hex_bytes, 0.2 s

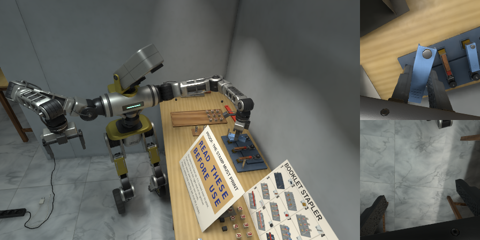R -437 681 630, 0 100 0, 89 0 45, 110. L 337 804 875, -1 100 0, 42 0 91, 24. Base. Camera 1009, 2 63 78, 100 -4 0

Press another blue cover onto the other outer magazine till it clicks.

8008008008008008000006D0882A058037ED478D66800800800
